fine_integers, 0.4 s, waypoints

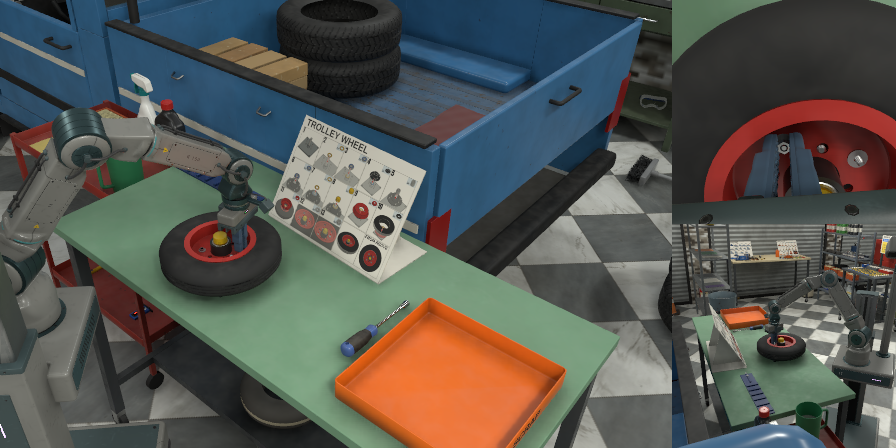R 181 -496 954, 0 0 -100, -87 50 0, 9. Base. Camera -1163 -579 1939, 82 -9 -57, -10 -99 1
18134,-49552,95379,-15677,27203,-26,899,0,0,0

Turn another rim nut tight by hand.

18137,-49507,95359,-4607,31095,-39,0,-9,0,-6
